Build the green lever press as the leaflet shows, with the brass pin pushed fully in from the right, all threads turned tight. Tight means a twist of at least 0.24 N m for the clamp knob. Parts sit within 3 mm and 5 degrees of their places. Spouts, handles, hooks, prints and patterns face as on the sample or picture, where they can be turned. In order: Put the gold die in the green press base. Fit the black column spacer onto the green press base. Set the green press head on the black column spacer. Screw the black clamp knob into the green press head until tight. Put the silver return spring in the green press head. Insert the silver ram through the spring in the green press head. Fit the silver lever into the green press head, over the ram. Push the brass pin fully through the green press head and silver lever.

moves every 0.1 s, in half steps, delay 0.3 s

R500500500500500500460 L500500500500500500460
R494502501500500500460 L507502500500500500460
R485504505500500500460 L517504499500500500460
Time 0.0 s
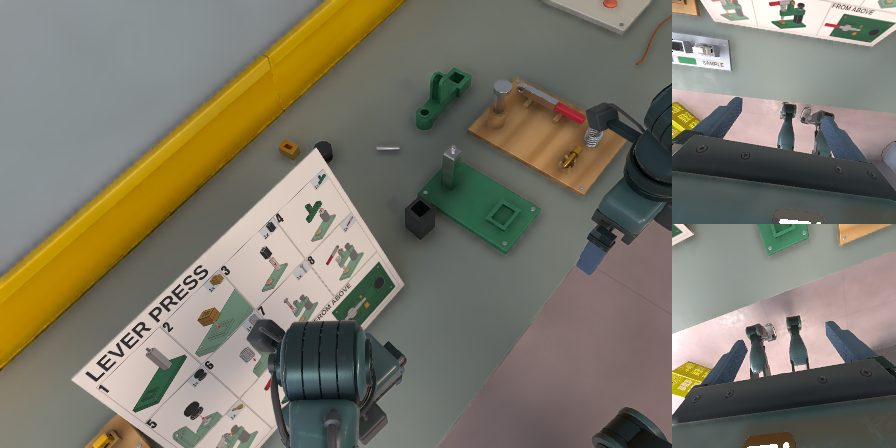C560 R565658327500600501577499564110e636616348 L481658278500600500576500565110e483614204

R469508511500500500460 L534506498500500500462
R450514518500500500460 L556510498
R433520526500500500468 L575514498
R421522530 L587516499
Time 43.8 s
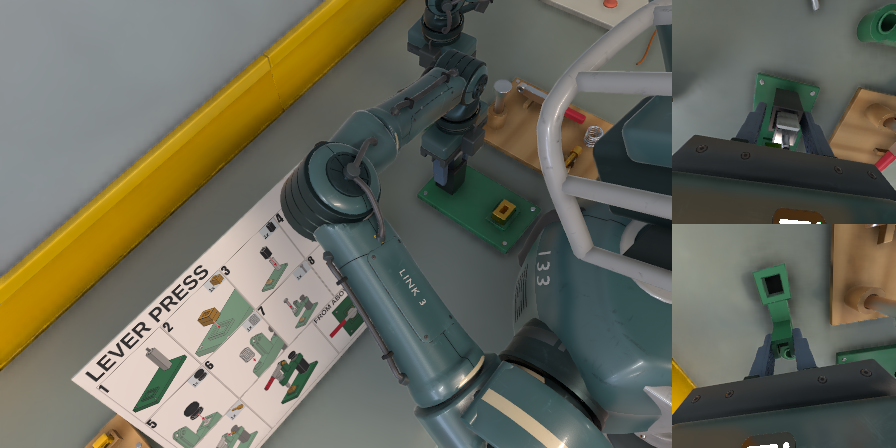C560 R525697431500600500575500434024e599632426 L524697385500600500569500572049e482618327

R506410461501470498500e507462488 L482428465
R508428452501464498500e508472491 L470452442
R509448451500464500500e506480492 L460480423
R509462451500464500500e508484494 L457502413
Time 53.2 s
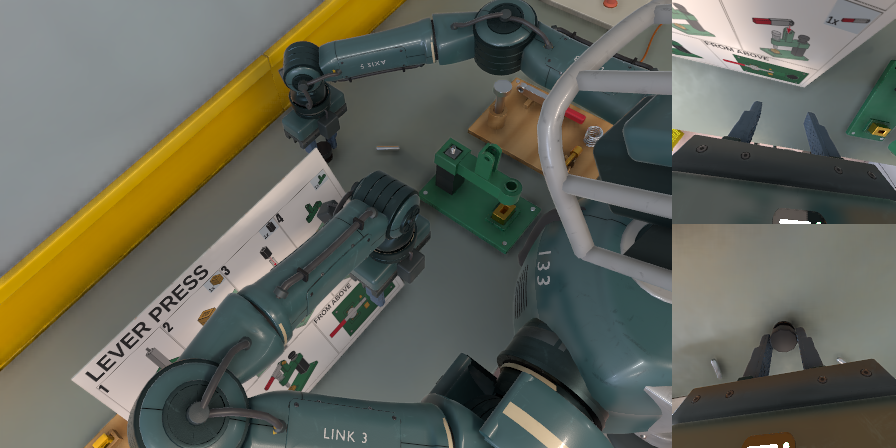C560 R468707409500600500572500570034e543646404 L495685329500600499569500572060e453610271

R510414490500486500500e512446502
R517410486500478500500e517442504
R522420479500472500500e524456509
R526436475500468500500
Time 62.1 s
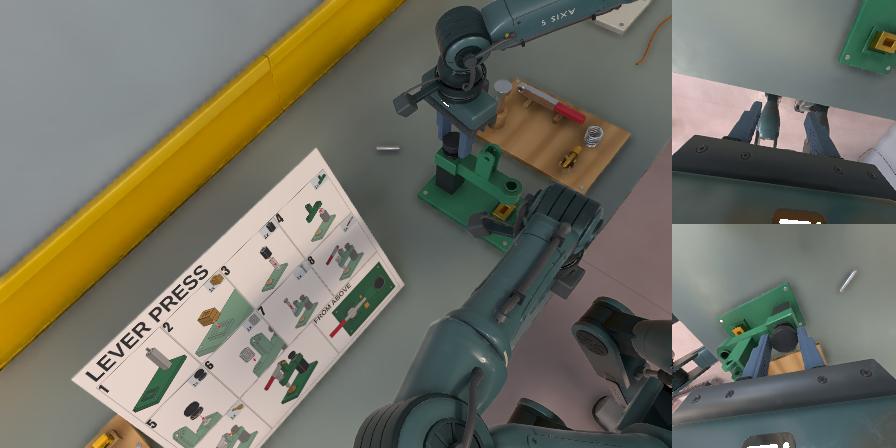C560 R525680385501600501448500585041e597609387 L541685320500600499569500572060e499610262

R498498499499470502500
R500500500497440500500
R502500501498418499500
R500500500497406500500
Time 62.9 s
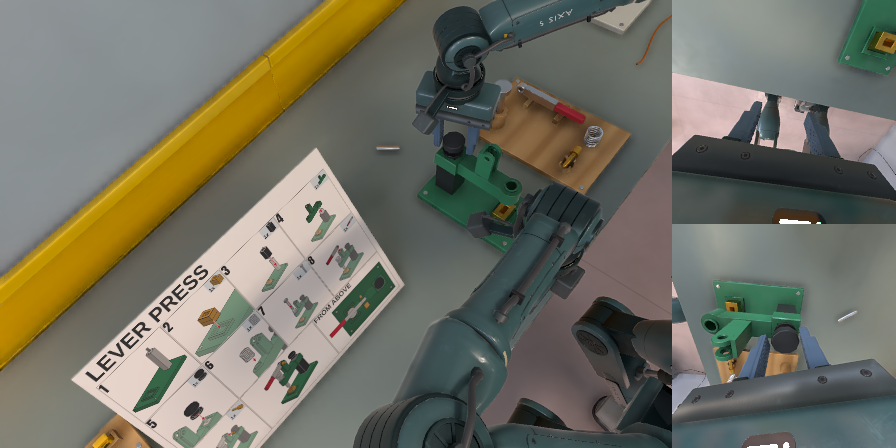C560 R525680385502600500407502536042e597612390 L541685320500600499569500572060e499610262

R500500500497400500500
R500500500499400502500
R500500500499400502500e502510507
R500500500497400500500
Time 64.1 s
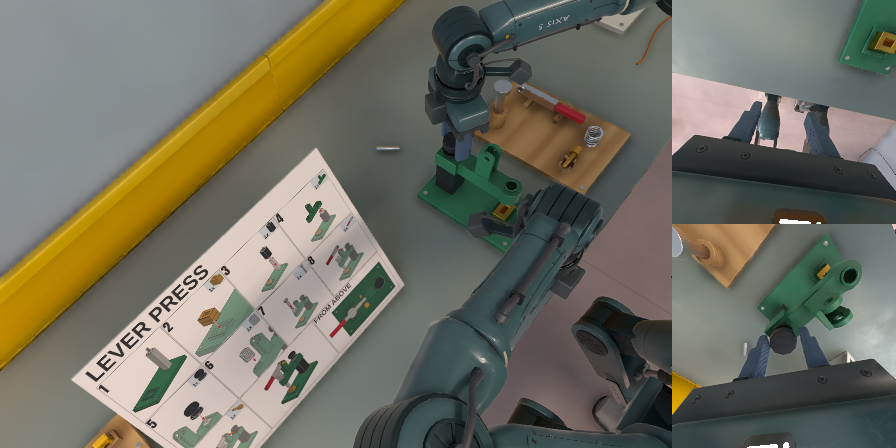C560 R525680385502600500537499407042e598623397 L541685320500600499569500572060e499610262

R500500500498400499500
R500500500499400502500
R501500498499400502500
R500500500497402500500
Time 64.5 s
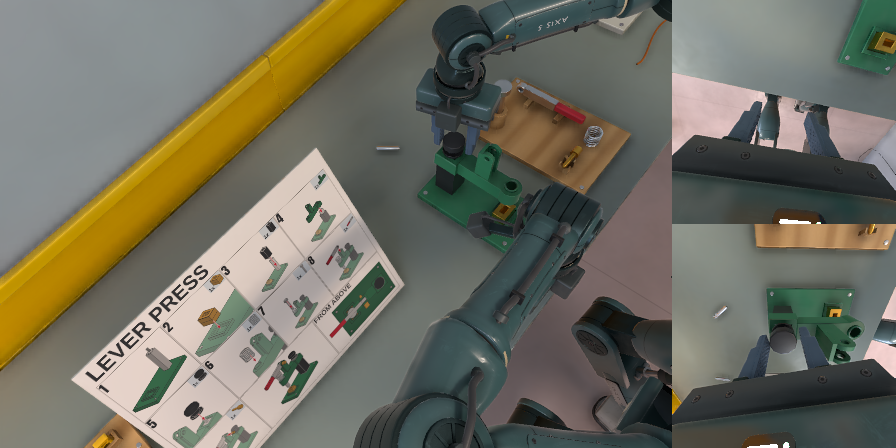C560 R525680385502600500591498458042e598626399 L541685320500600499569500572060e499610262

R500500500498412499500
R500500500500428500500e500500500
R500500500499458502500
hold
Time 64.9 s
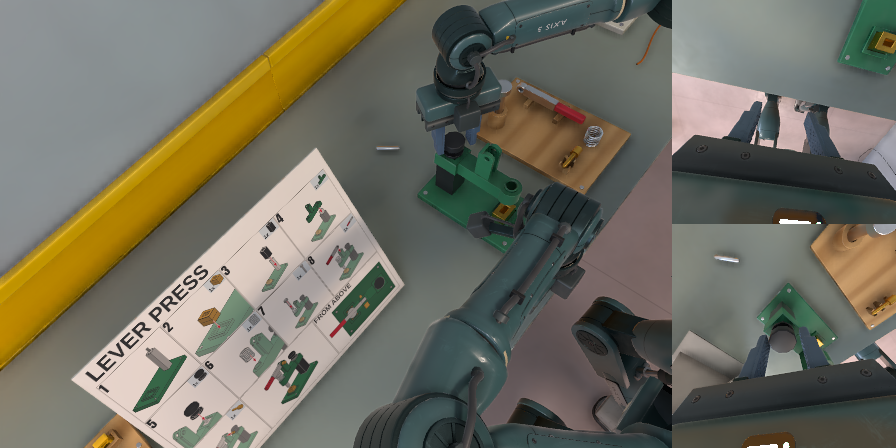C560 R525680385502600500595498531042e598629399 L541685320500600499569500572060e499610262

hold
R500500500500500500460
R500500500500500500460
R500500500500500500460
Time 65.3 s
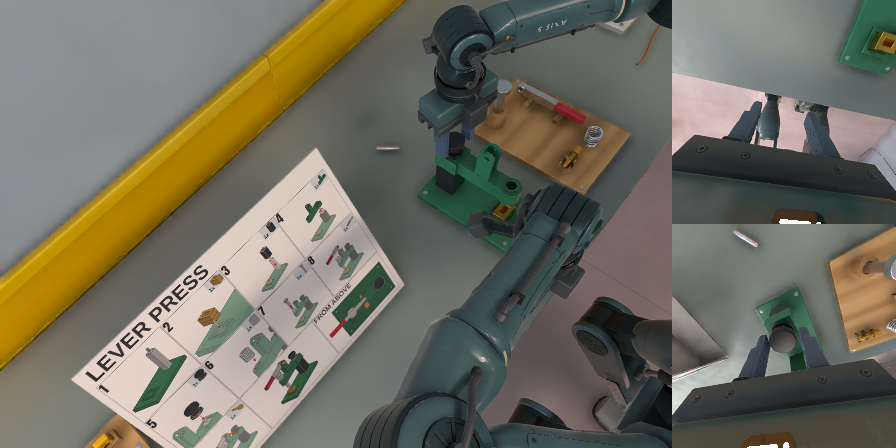C560 R525680385501600500584499555042e598629400 L541685320500600499569500572060e499610262

hold
hold
hold
hold
hold
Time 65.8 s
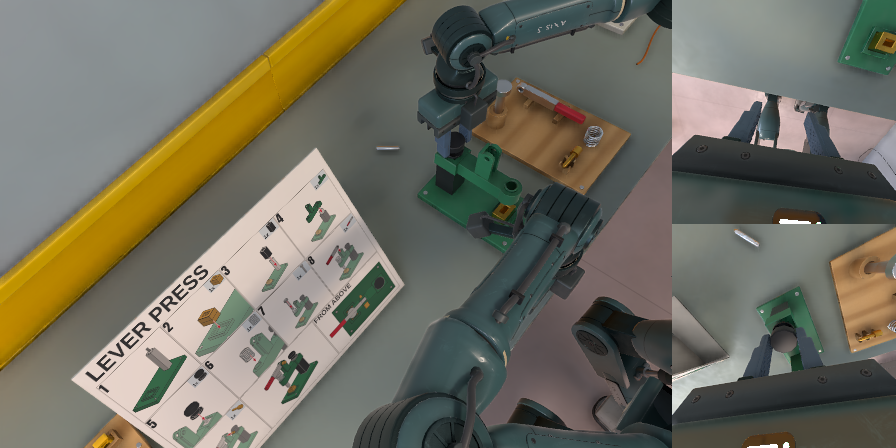C560 R525680385501600500583499555034e598629400 L541685320500600499569500572060e499610262

R502500501501530498500
R502500501501562498500
R502500501501584498500
R503500503503596497500
R503500503503600497500
R503500503503602497500e496482492
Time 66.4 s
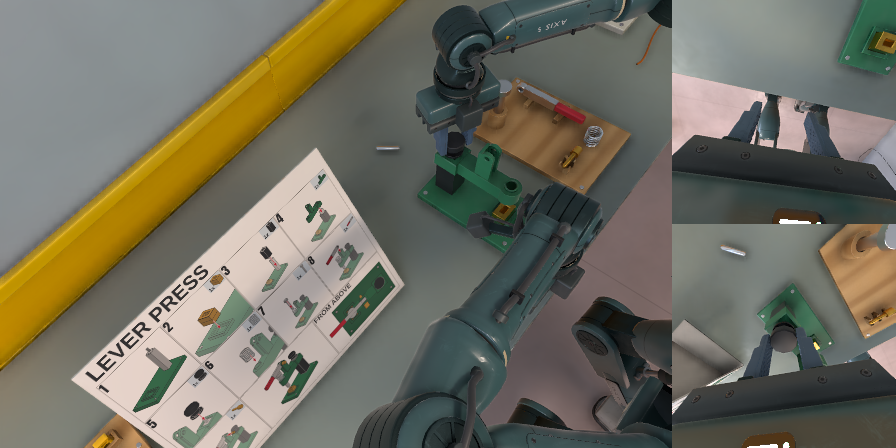C560 R525680385501600500596499527034e598629400 L541685320500600499569500572060e499610262

R504500501504602495500
R504500501504600495500
R504500501501600496500
R504500501501602496500
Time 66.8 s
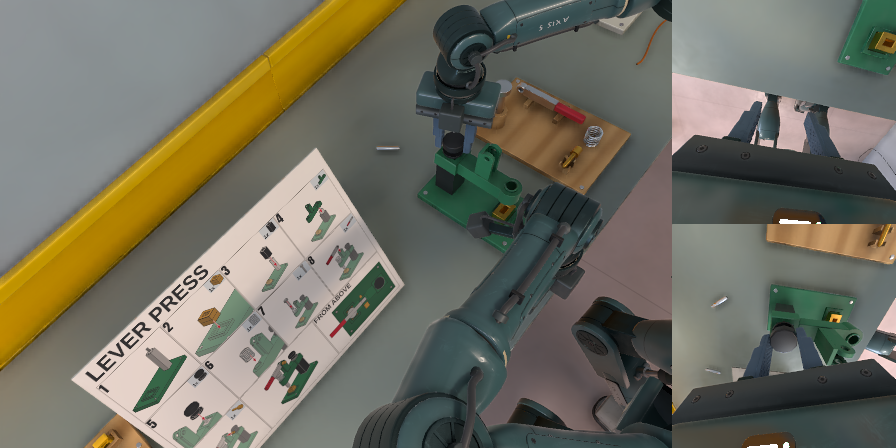C560 R525680385500600500588500453034e598626399 L541686320500600499569500572060e499610262

R504500501501602496500
R506500499501600496500e498482490
R506500499501600496500
R506500499501602496500
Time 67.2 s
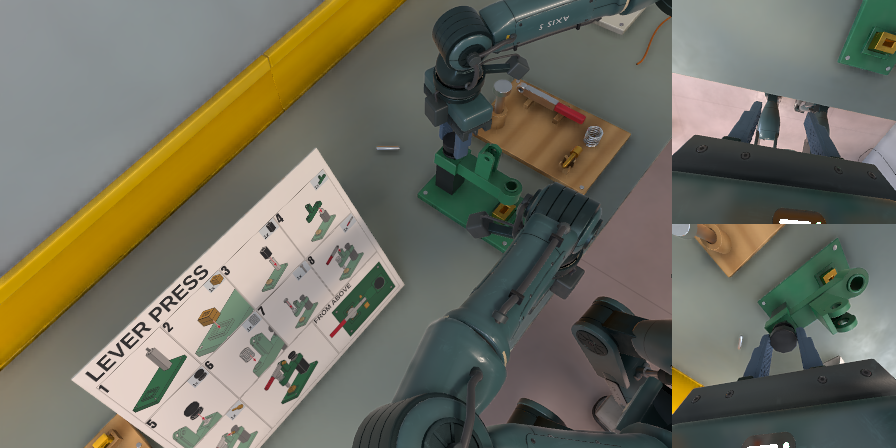C560 R524680385500600500531500405034e598624398 L541686320500600499569500572060e499610262

R506500499503602497500
R504500498503600497500
R504500498503600497500
R504500498503600497500e495478483
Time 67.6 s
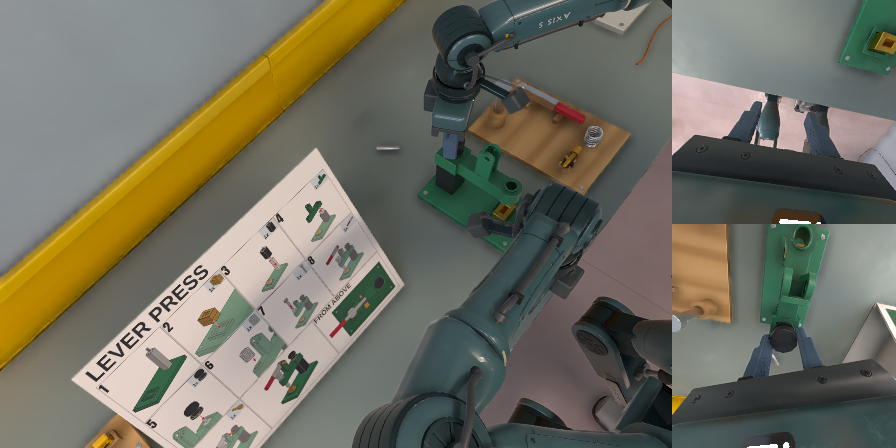C560 R524680385501600500456500410034e598620396 L541686320500600499569500572060e499610262

R504500498502602494500
R504500498502600494500
R504500498502600494500
R503500497502602494500
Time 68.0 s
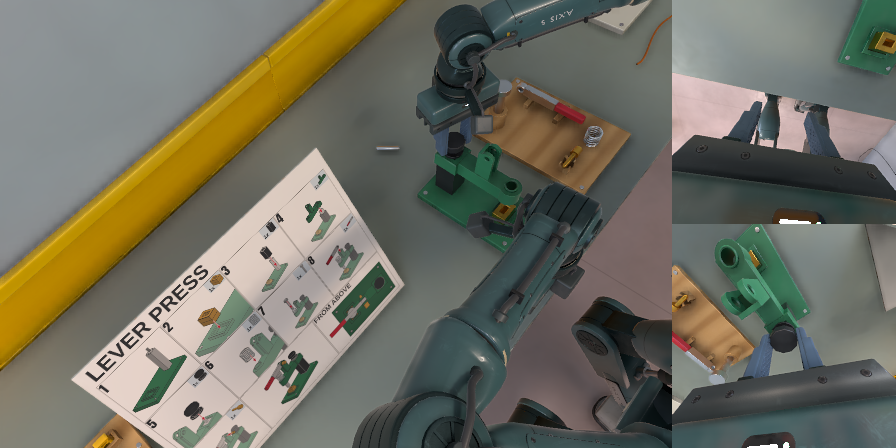C560 R525680385500600500406500466034e599617394 L541686320500600499569500572060e499610262

R503502497502602494500
R503502497501598493500
R503502497499586494500e491484477
R503502497498572496510
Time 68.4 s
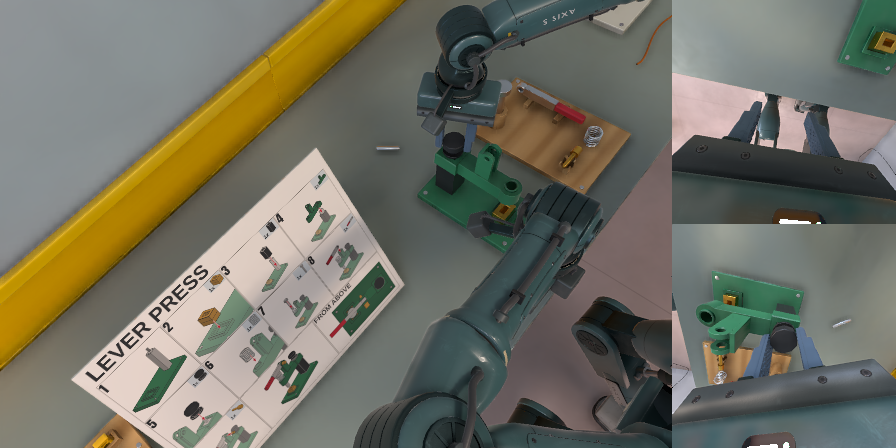C560 R525680385499600501409499542034e599613392 L541685320500600499569500572060e499610262

R503502497498542496508
hold
hold
R500500500500494500500
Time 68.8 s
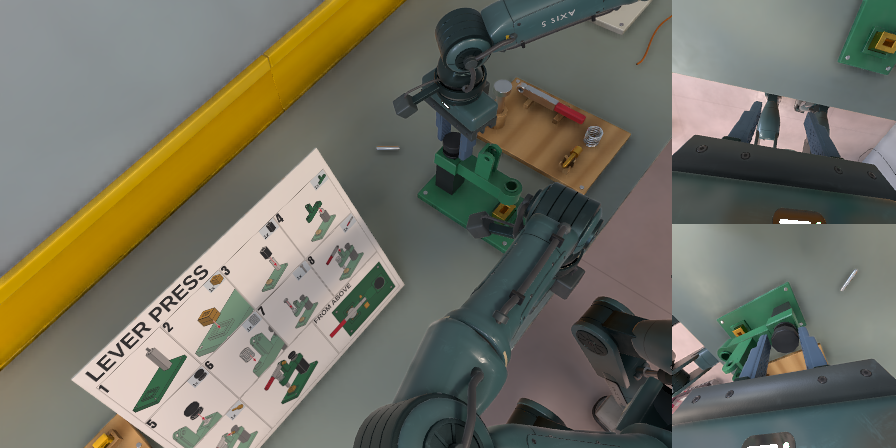C560 R525680385501600501448500586044e597609388 L541686320500600499569500572060e499610262

R500500500500470500500
R500498500497442500500
R500500500497420500500
R499500502499406502500
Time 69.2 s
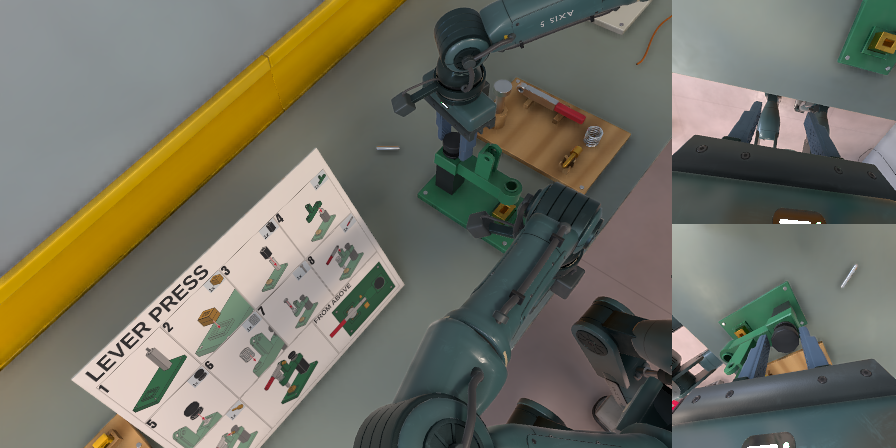C560 R525680385502600501446500584042e597609387 L541685320500600499569500572060e499610262

R500500500499400502500
R500500500497400500500
R500500500497398500500
R500500500499400502500
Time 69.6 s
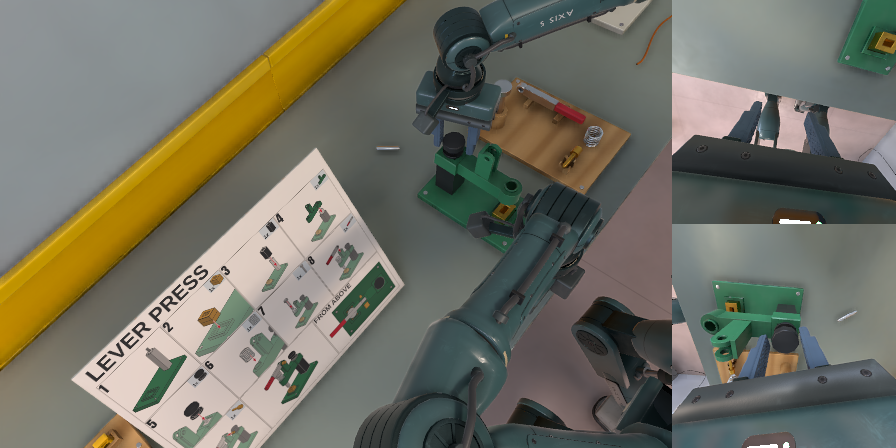C560 R525680385501600500407501536042e598612390 L541685320500600499569500572060e499610262

R500500500499400502500
R500500500499400502500e499510507
R499500502499400502500
R500500500498400499500
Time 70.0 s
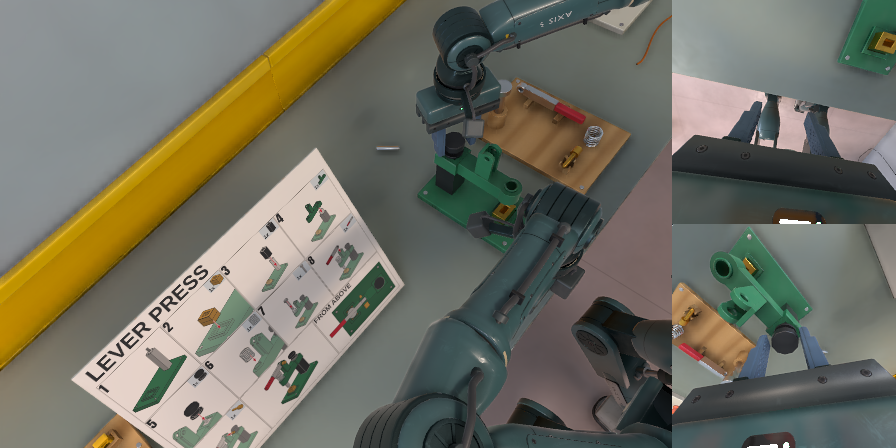C560 R525680385502600500408502460042e598617394 L541685320500600499569500572060e499610262

R500500500498400499500
R500500500497400500500
R502500501499400502500
R502500501499398502500
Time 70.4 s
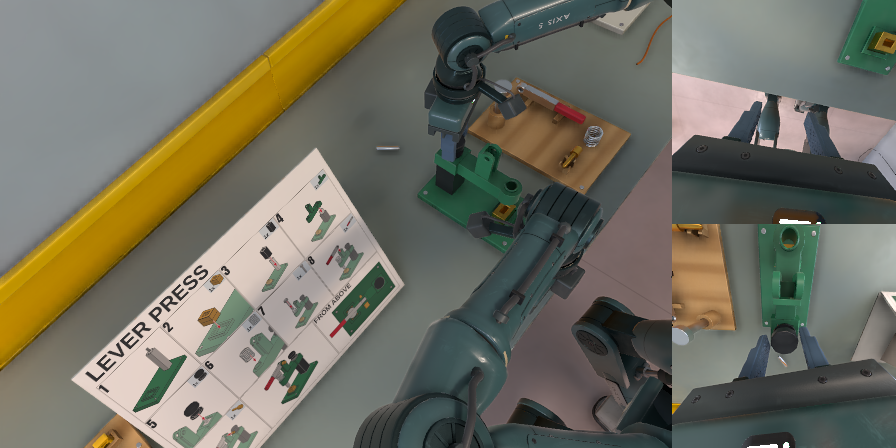C560 R525680385502600501461501408042e598620396 L541685320500600499569500572060e499610262

R500500500497400500500
R498500499497400500500
R500502500497400500500e500508503
R500500500497400500500
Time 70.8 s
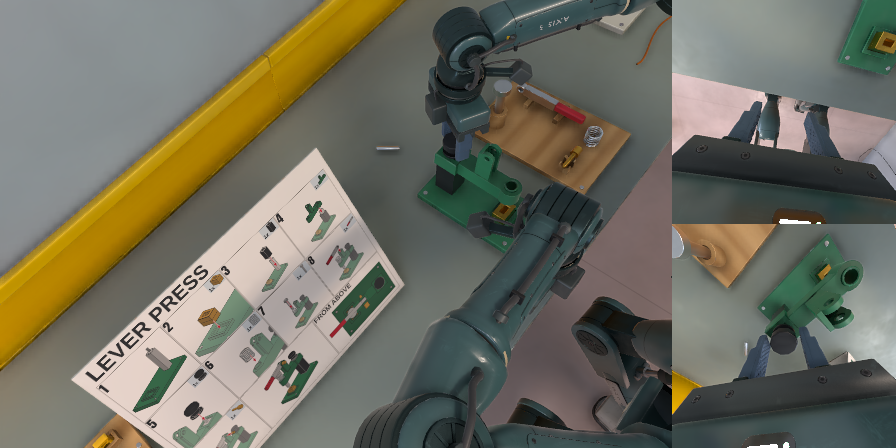C560 R525680385502600501545500411042e598624398 L541685320500600499569500572060e499610262

R500500500499398502500
R500500500499398502500
R500500500497400500500
R500500500497402500500
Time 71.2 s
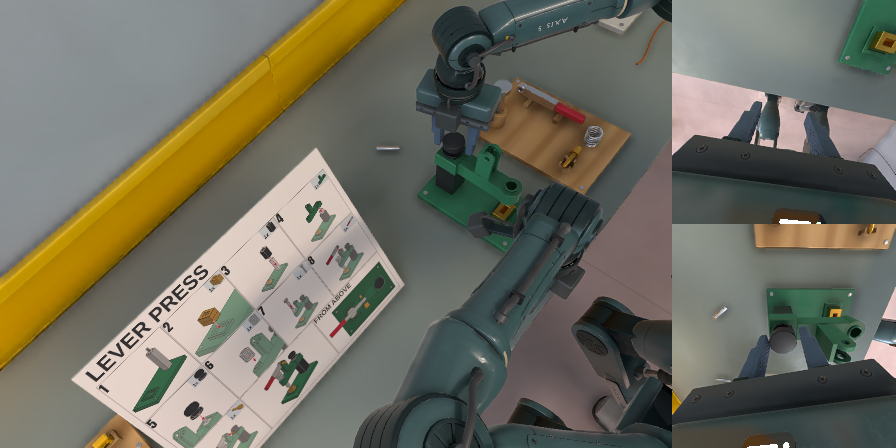C560 R525680385502600500591499458042e598626398 L541685320500600499569500572060e499610262

R500502500498414499500
R500500500500430500500
R500500500499458502500
hold
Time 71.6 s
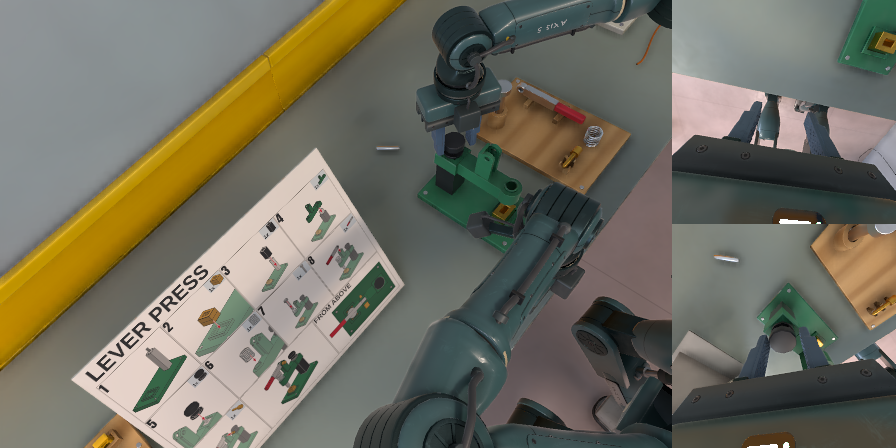C560 R525680385502600500595498532042e598629400 L541685320500600499569500572060e499610262

R500500500
R500500500500502500460
R500500500500500500460
R500500500500500500460
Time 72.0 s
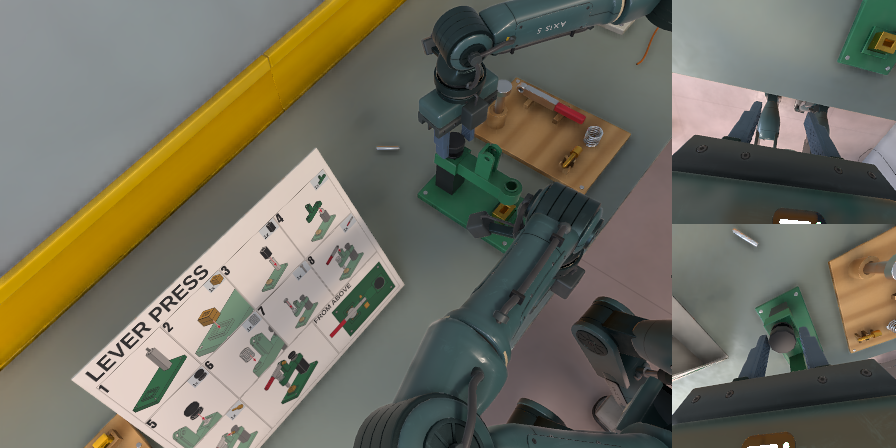C560 R525680385501600500583499555042e598630400 L541685320500600499569500572060e499610262

hold
hold
hold
hold
hold
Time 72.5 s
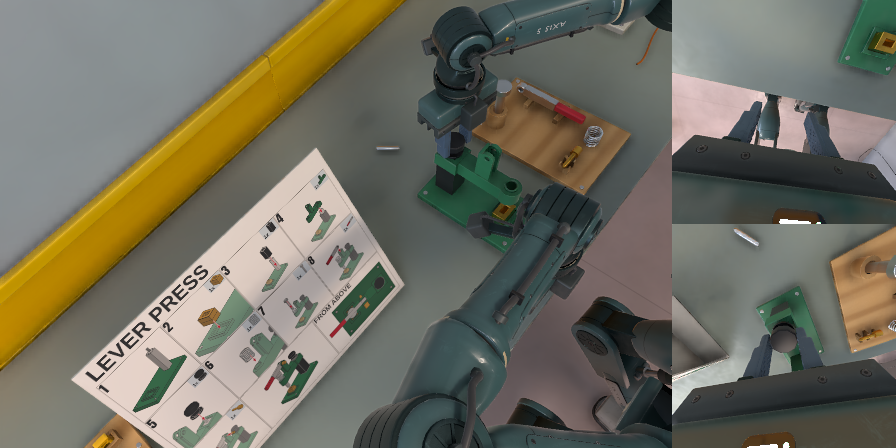C560 R525680385501600500583499555034e598630400 L541685320500600499569500572060e499610262

R502500501501530498500
R502500501501562498500e503486497
R503500503503582497500
R503500503503596497500
R503500503503602497500
R503500503504602495500
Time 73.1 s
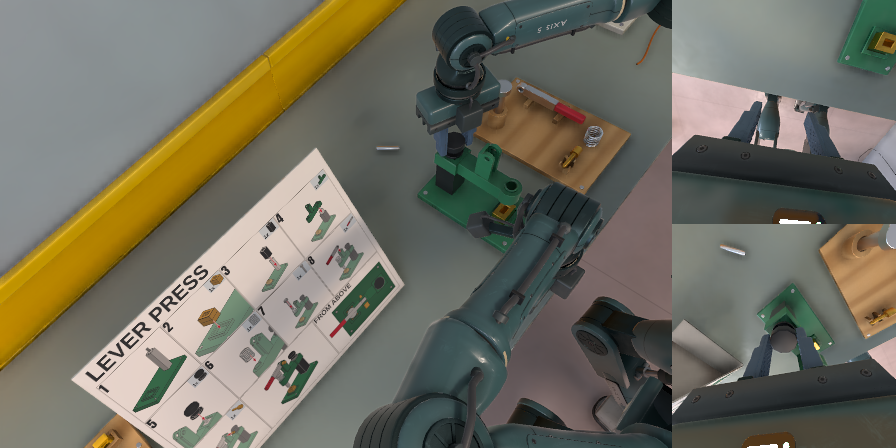C560 R525680385501600500596499527034e598629400 L541685320500600499569500572060e499610262

R503500503504602495500
R504500501504602495500
R504500501501602496500e498480490
R504500501501602496500
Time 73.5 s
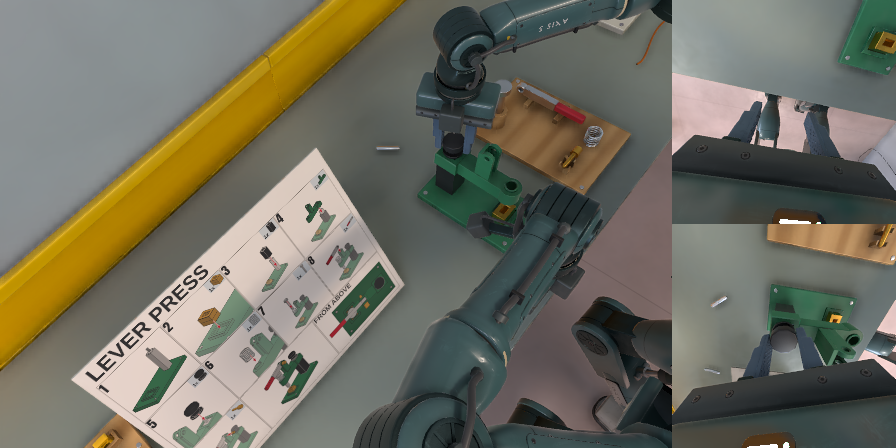C560 R524680385500600500589500454034e598627399 L541685320500600499569500572060e499610262

R504500501501602496500
R506500499501602496500
R506500499501602496500
R506500499501600496500
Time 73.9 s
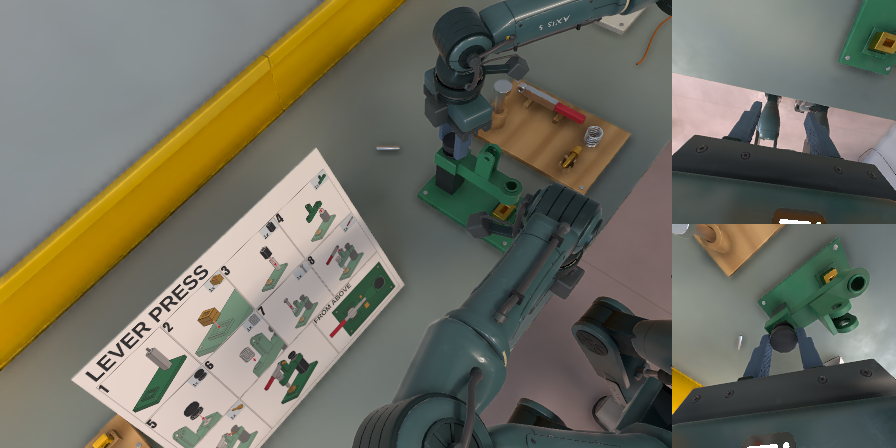C560 R524680385500600500531500405034e598624398 L541685320500600499569500572060e499610262

R506500499501602496500
R506500499501602496500e499478486
R505500497503602497500
R505500497504602495500
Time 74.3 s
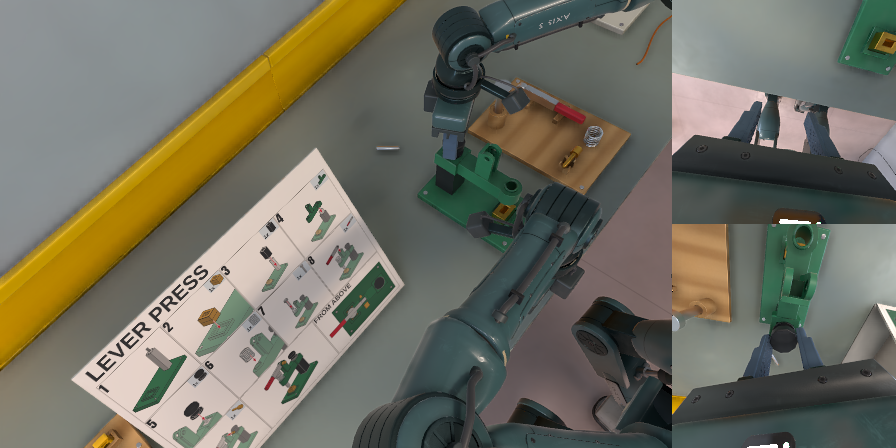C560 R524680385500600500456500410034e598621397 L541686320500600499569500572060e499610262

R505500497502600494500
R505500497502600494500
R505500497502602494500
R504500495502602494500
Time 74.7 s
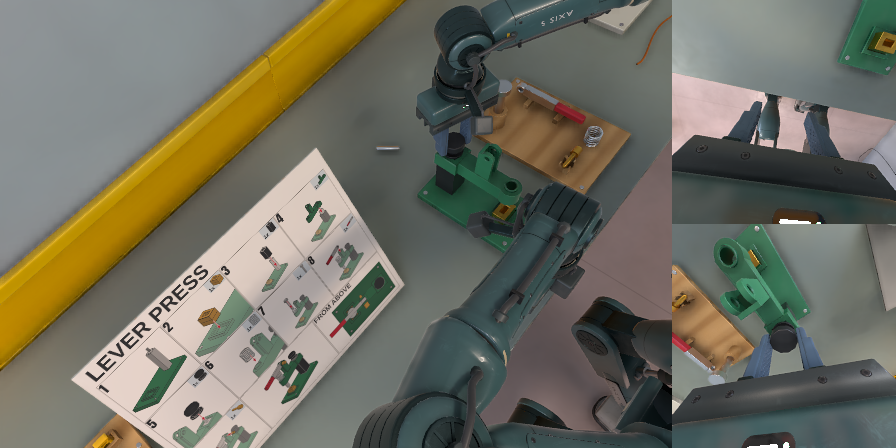C560 R525680385500600500406500466034e599617394 L541685320500600499569500572060e499610262

R504500495501602493500
R503500497499598494500
R503502497499588494500e489484478
R503502497499572494510
